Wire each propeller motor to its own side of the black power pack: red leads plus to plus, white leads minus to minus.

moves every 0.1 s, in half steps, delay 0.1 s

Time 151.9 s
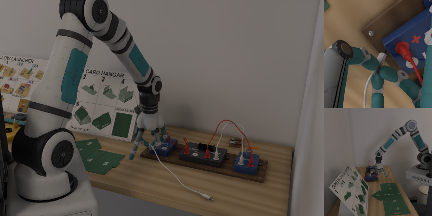C519 R492641542503600508593500464006t500488633i600467640m506508631r493509633l399468640e451513469

R504490511511500496500
R503490512511500496500
R503492512
R503488508503500499500
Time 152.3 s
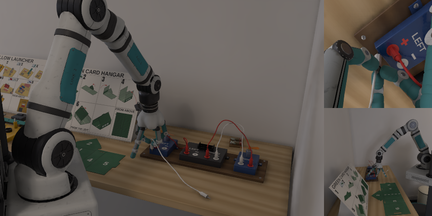C519 R493639545506599515593500464003t500490631i600467640m506507630r494508632l399468640e450512467

R501480498t500503498m497498499l501500501
R497472492
R497472492
R498480495t500504497m497498498
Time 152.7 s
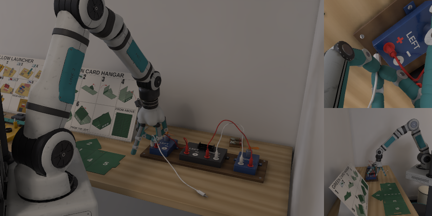C519 R493635545506599516593500464002t500491631i600467640m506507631r494507632l401468640e449511466

R499490497
Rt500505497m497497498
hold
Rm497497497
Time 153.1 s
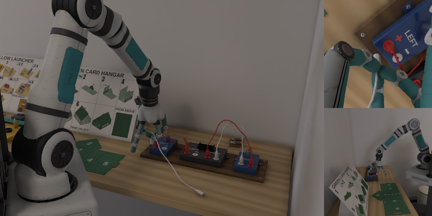C519 R493633545506599516593500464002t500491632i600467640m506507631r494507632l401468640e448510464

Rt500505496r504495496
Rm497496497
hold
hold
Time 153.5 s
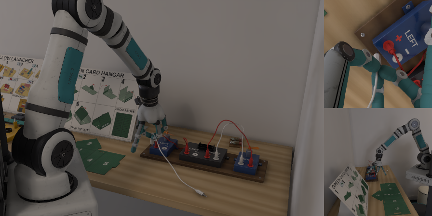C519 R493633545506599516593500464002t500491632i600467640m506507631r494507632l401468640e448510464

R496496485500494500500t500509493m495494494r506492493l499500499
R493492473499484497500t500512491m493492492r507490491
R491488452497468497500t500512490l501500500
R490486436495456496500m493491491r508490490l503501502
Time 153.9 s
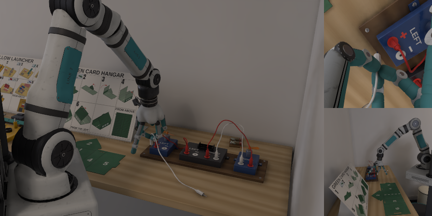C519 R492632542506599516596499472001t500491632i600467640m506507632r495507632l401468640e447510462

R490486430494444495500r508489490l505501503
R490486434494436495500l505502503
R497490453494434495500
R506492472494432495500
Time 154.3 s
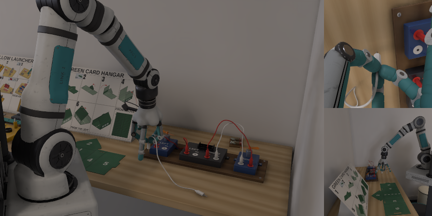C519 R490630528503599514599495514001t500491632i600467640m506507632r495507633l405469643e443506453

R512496492494432495500t500512489l502501501
R515498505495432496500
R518498508495432496500
R517498510498434495500l502500501
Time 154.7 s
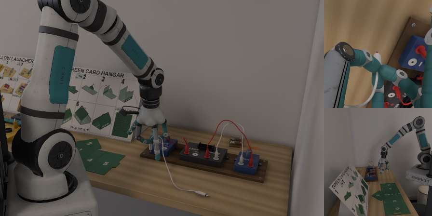C519 R493630527501599511580493560001t500491632i600467640m506507632r495507633l407470644e444506453

R518498515498438495500
R521498523499444497500
R524498535499454497500
R525498547499466497500
